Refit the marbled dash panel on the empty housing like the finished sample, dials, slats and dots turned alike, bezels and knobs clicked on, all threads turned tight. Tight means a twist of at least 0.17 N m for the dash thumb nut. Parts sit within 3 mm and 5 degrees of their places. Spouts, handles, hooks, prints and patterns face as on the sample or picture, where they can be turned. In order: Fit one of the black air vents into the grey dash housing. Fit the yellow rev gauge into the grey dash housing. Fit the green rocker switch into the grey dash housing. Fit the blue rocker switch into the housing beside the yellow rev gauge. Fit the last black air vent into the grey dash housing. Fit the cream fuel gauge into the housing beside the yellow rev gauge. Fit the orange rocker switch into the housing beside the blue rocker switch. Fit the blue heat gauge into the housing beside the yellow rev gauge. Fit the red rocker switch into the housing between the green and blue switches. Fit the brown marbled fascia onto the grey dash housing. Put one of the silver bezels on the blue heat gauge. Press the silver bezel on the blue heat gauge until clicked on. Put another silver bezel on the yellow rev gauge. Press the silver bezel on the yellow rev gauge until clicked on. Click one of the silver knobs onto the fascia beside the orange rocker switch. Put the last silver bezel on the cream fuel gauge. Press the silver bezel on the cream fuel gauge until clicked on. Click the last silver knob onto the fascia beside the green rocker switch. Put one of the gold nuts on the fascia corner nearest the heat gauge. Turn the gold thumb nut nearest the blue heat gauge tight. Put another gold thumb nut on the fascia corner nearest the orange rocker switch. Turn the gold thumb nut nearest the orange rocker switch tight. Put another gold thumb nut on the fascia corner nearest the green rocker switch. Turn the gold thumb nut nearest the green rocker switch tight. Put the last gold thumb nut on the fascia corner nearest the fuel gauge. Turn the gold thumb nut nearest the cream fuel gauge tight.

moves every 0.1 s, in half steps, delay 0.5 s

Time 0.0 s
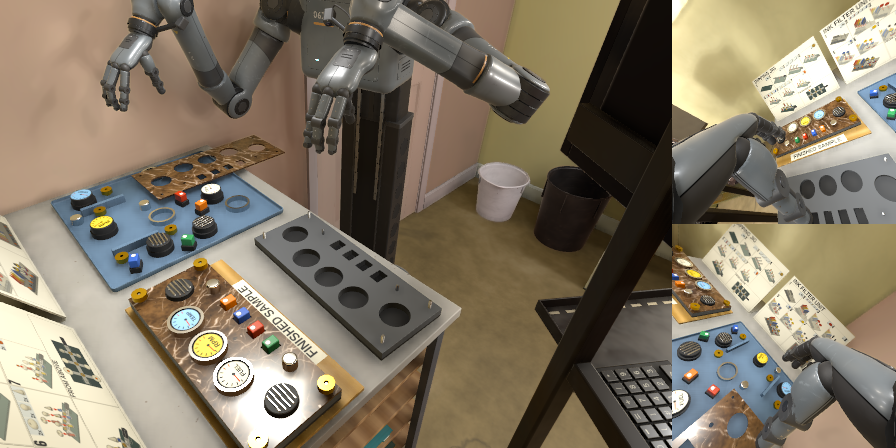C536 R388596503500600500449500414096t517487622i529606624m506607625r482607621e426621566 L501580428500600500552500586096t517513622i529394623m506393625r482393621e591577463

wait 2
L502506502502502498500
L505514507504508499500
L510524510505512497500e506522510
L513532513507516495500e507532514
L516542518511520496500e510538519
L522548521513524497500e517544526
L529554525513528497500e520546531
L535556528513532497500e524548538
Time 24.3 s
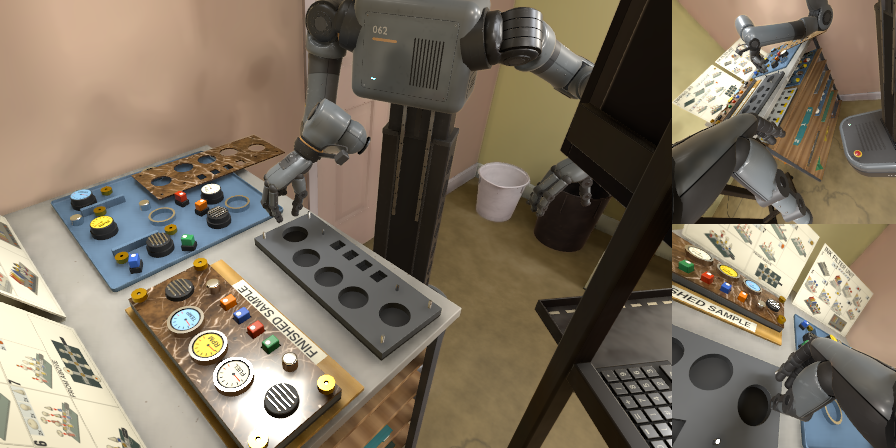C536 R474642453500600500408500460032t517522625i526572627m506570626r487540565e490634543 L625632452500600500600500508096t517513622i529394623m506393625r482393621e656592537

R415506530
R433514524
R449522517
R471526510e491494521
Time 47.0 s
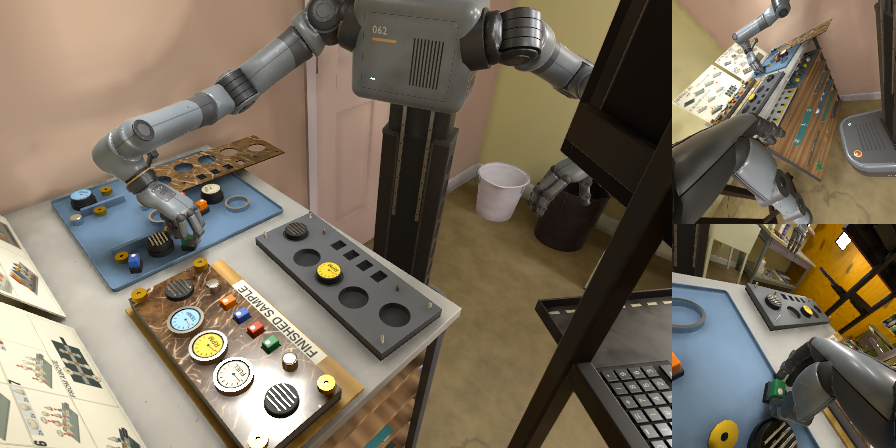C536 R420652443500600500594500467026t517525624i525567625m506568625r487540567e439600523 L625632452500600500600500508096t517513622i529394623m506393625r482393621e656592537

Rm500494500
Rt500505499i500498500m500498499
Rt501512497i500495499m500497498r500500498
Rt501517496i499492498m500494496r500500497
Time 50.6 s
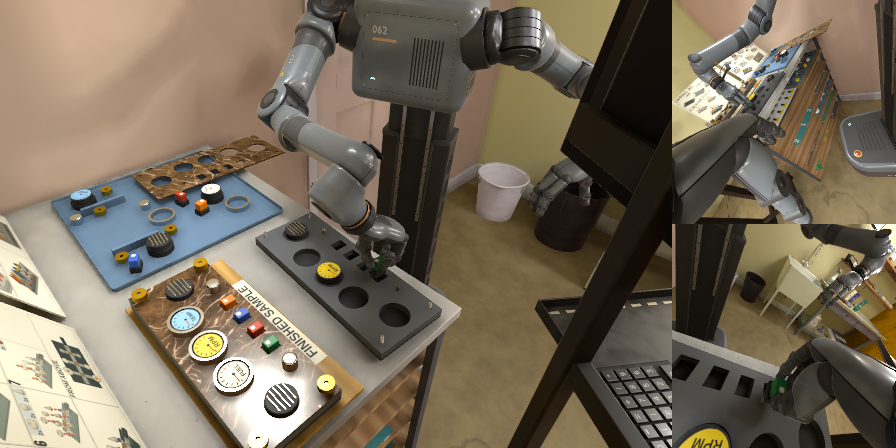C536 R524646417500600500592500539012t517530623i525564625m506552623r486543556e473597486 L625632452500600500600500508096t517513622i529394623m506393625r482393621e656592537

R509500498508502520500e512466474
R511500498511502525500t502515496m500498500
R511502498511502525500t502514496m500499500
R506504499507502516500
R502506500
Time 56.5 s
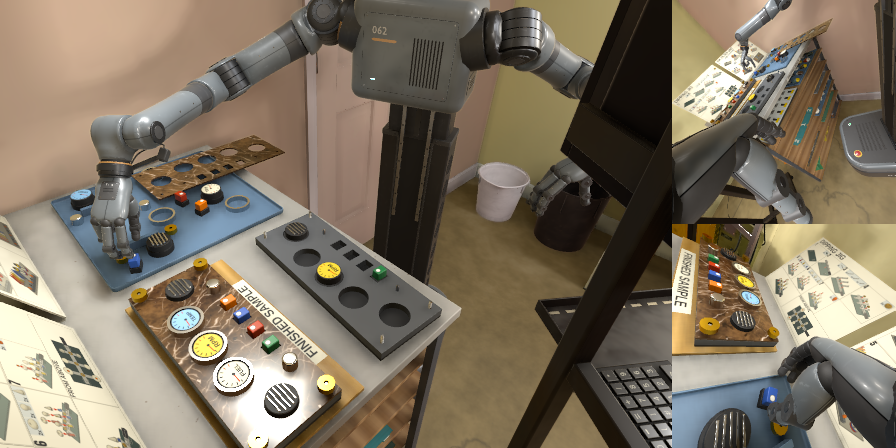C536 R397645426501600500497500400040t517519623i526575624m506575624r487540566e434595531 L625632452500600500600500508096t517513622i529394623m506393625r482393621e656592537

hold
hold
R498510500t500505500i500496500m500496500
R498522500500502500500
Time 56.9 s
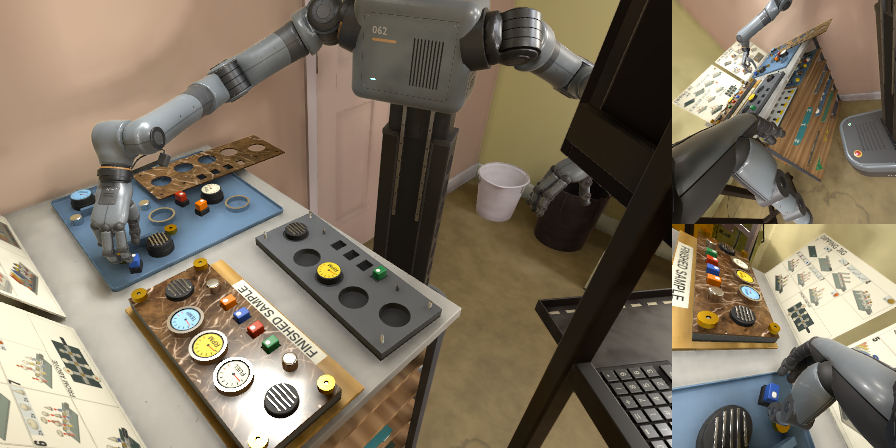C536 R396647427500600500497500400040t517519623i526575624m506575624r487540566e434595531 L625632452500600500600500508096t517513622i529394623m506393625r482393621e656592537

R498528500i500496500m500496500
R500526500t500504500i500496500m500496500
R500516500i500496500m500496500
R500506500t500503500i500496500m500496500
Rt500504500i500496500m500496500
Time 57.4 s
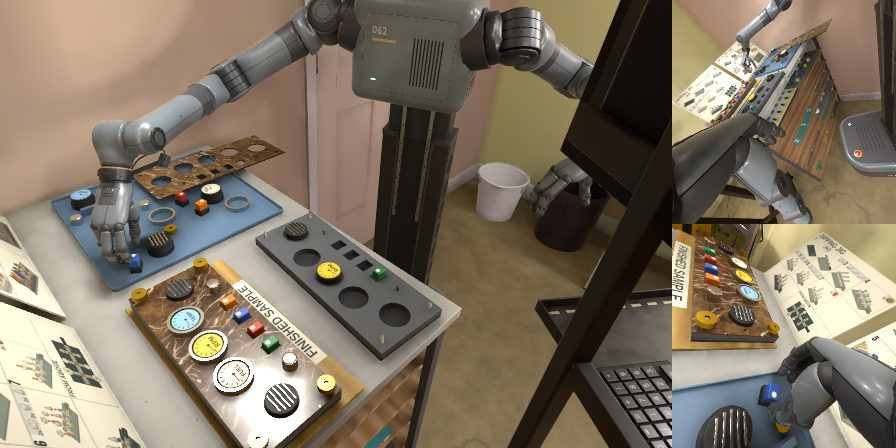C536 R396648427500600500496500400038t517519623i526574624m506574624r487540566e434596531 L625632452500600500600500508096t517513622i529394623m506393625r482393621e656592537

Rt500504500i500496500m500496500
Rt500504500i500496500m500496500
R500500500t500499500i500501500m500496500
Rm500496500
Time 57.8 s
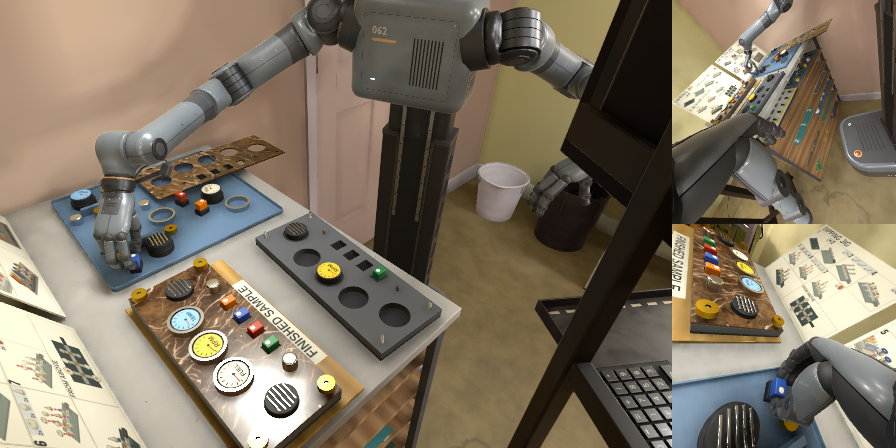C536 R396653426500600500495500400027t517525623i525568624m506569624r487540566e435597530 L625632452500600500600500508096t517513622i529394623m506393625r482393621e656592537

Rm500496500
Rm500496500
Rm500496500
R500494500m500495500
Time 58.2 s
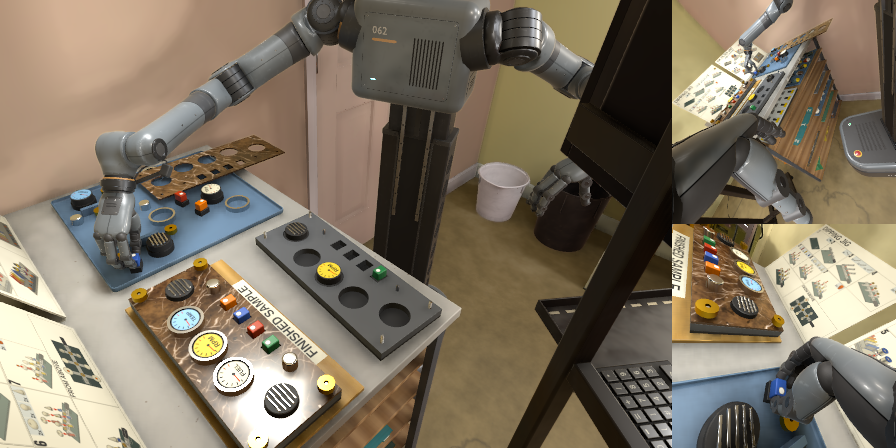C536 R396653426500600500495500400021t517528624i525565625m506564624r487540566e436597530 L625632452500600500600500508096t517513622i529394623m506393625r482393621e656592537

R500488500m500495500
R500478500m500495500
R504466501t501505499i500498499m500499499
R518452502500492500500t501514497i499494499m500496498r500500498
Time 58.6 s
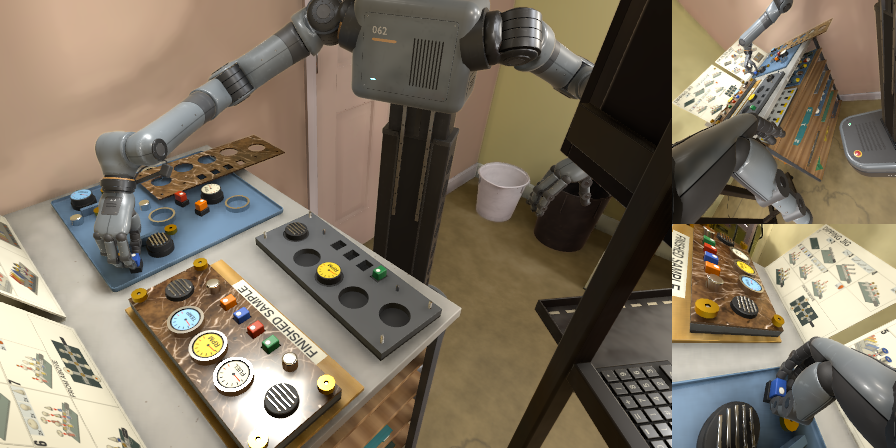C536 R396653426500600500495500400020t517526624i525567625m506559624r487540566e436597530 L625632452500600500600500508096t517513622i529394623m506393625r482393621e656592537

R540446503500480500500t500505500i500496500m500499500r500500501
R575458504500462500500t500502501m500499501r500500501
R603478507500446500500t500500502i500498501e494494517
R619492508500440500500t500503501i500497501
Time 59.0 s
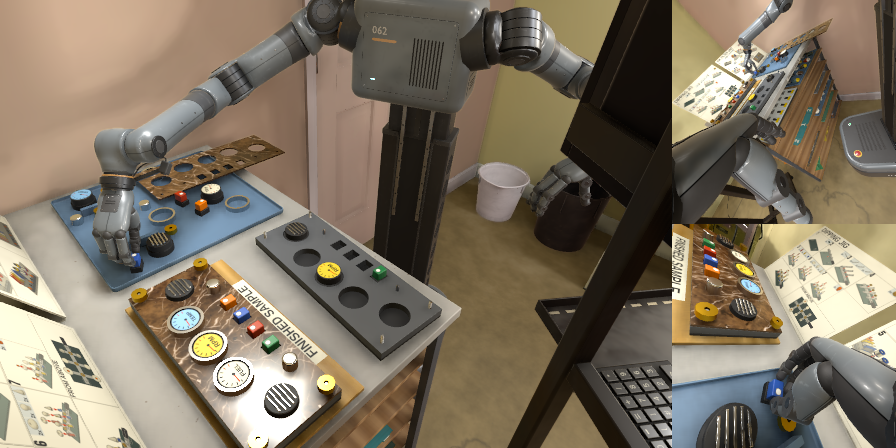C536 R396651426500600500495500400017t517526624i525567625m506553625r487540566e435597530 L625632452500600500600500508096t517513622i529394623m506393625r482393621e656592537

R623498507500438500500t500505500i500496500
R623500507500436498500t500506500i499494500
R623502507502436498500t500506500i499494500
R623502507502436498500i499494500
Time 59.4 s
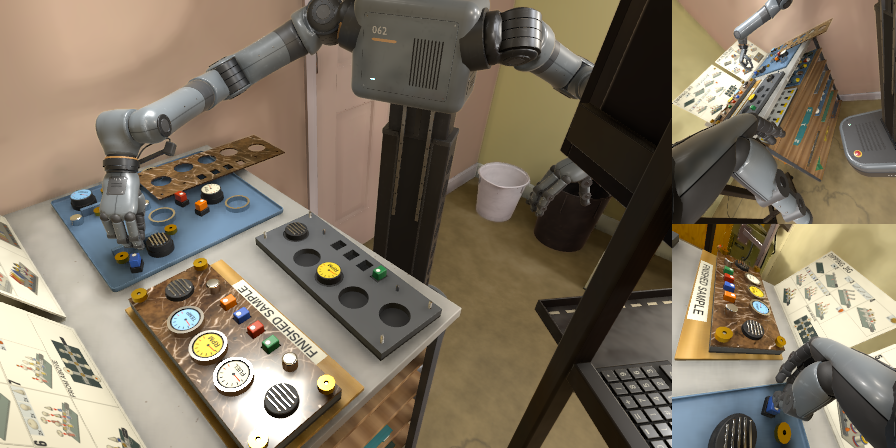C536 R405641427500600500510500400007t517534623i525562624m506551624r487540567e433595534 L625632452500600500600500508096t517513622i529394623m506393625r482393621e656592537

R624500505500436498500t500505498i500497499m500498499
R623500507500436498500t501511496i500494498m500495498r500500498
R623500507500438500500t501512495i500494497m500494497r500500497
R623500507500438500500t500505499i500497499m500498499r500500497
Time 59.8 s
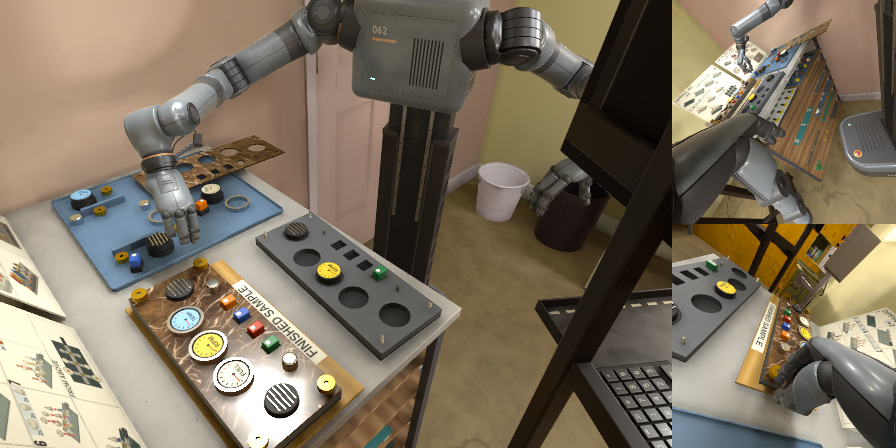C536 R431640429500600499553500415000t517538624i524558625m506551624r487540567e433595535 L625632452500600500600500508096t517513622i529394623m506393625r482393621e656592537

R623500507500438498500t500503499i500498499r500500497
R621500507500438498500r500500497
R621500507500440500500
R611500506500444500500r500501498
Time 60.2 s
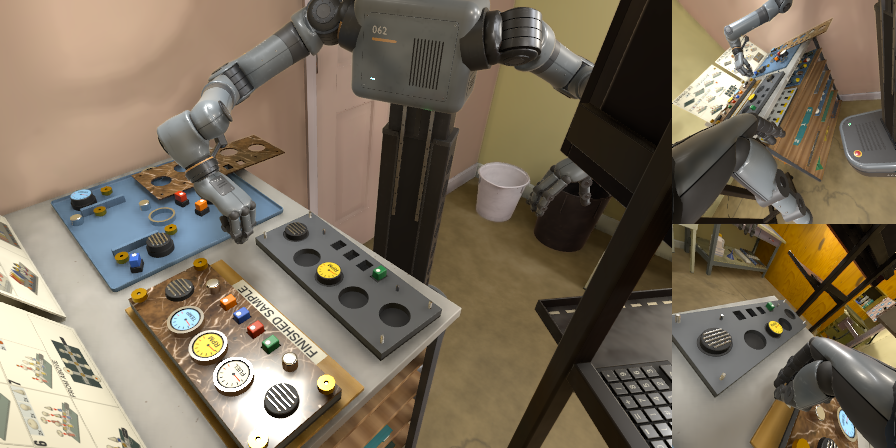C536 R457640430500600500586500449000t517542623i524554625m506551624r487540567e436597528 L625632452500600500600500508096t517513622i529394623m506393625r482393621e656592537

R599502506500450500500
R581512504500460500500
R561520503500468500500
R536524504500480498500
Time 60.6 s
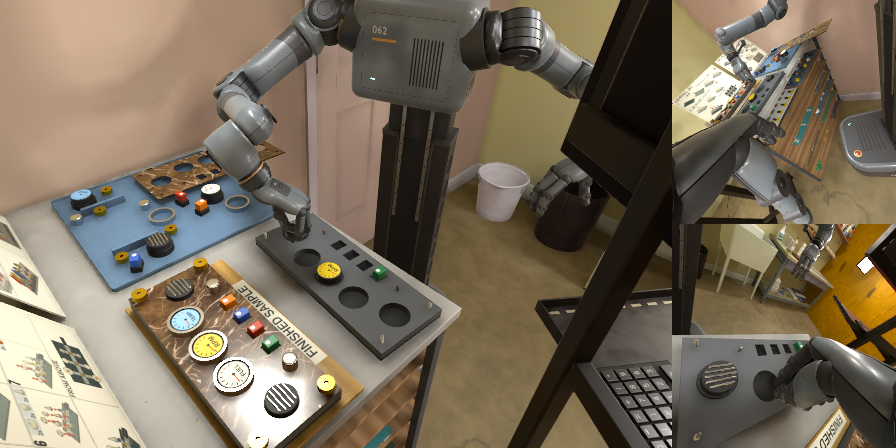C536 R484640432500600500600500493000t517542623i524554625m506550624r487540563e442599516 L625632452500600500600500508096t517513622i529394623m506393625r482393621e656592537

R516522502500492498500
R504514501
R500506500500500500500
hold
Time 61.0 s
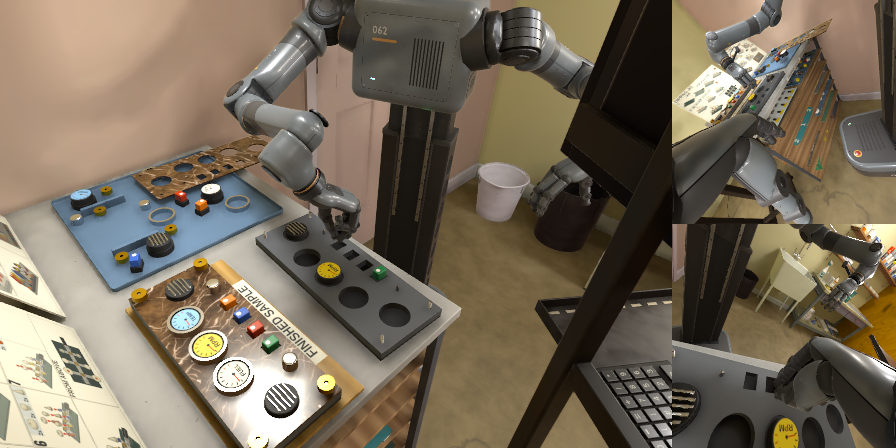C536 R505641433500600500595501530000t517542623i524554624m506550624r487541561e451600504 L625632452500600500600500508096t517513622i529394623m506393625r482393621e656592537

hold
hold
R500484500t500502500i500499500m500501500r500500501
R500466502t500493501i501507501m500509501r500500503
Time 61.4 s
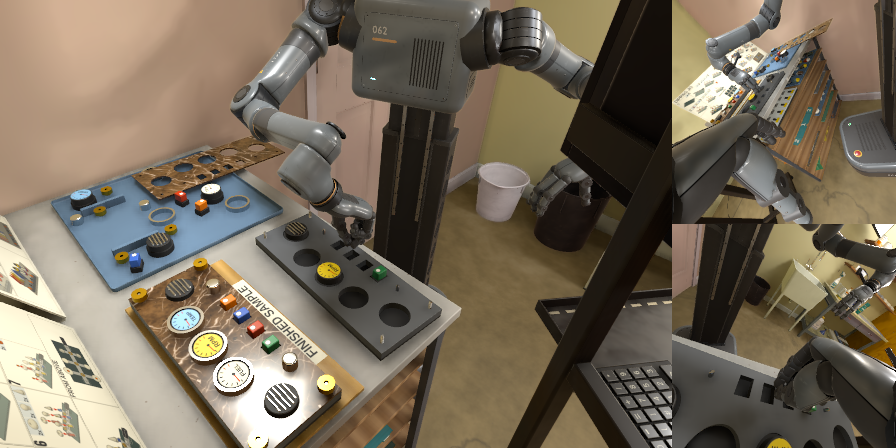C536 R510645433500600500592500539000t517542623i524554624m506550624r487541561e454601501 L625632452500600500600500508096t517513622i529394623m506393625r482393621e656592537

R502446502t500483501i501513501m500514501r500499505
R508436502t500481500i501516500m500518500r500499505
R527442506m500514500
R546456512e503486484
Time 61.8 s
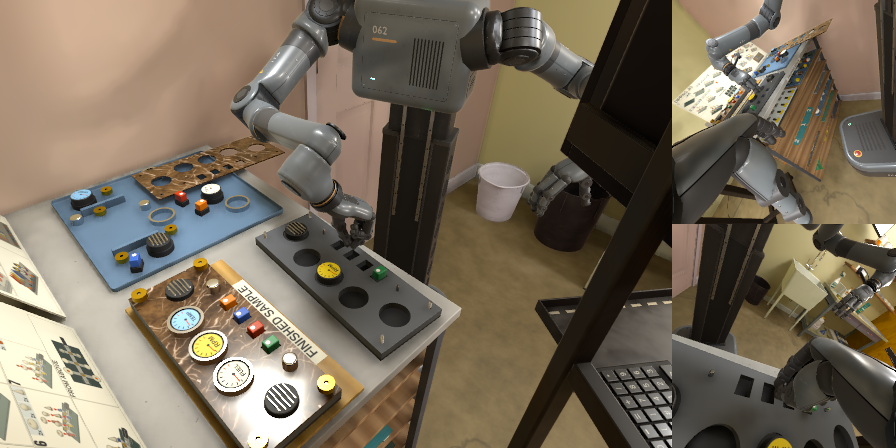C536 R510645433500600500592500539000t517542623i524554624m506550624r487541561e455601501 L625632452500600500600500508096t517513622i529394623m506393625r482393621e656592537

R554476514m500503500
R548492513i500501500
R537500510t500499500
R523500505
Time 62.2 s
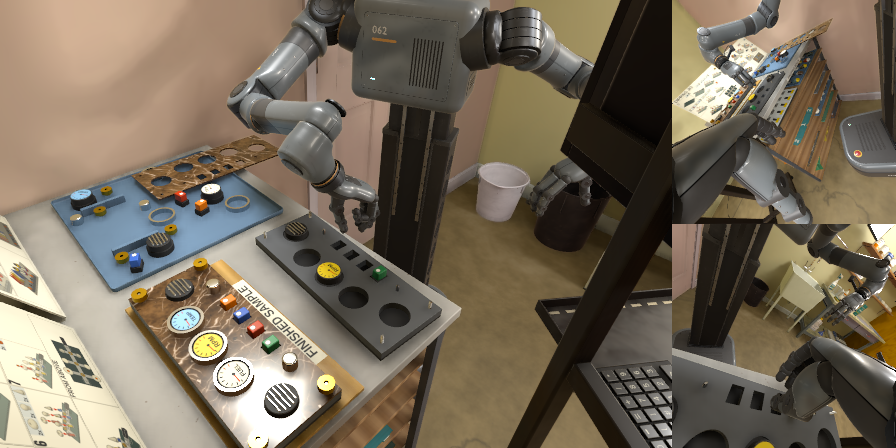C536 R512634433500600500592500539024t517526624i525567625m506566625r487540566e453598500 L625632452500600500600500508096t517513622i529394623m506393625r482393621e656592537

R512500503
R506500501
hold
hold
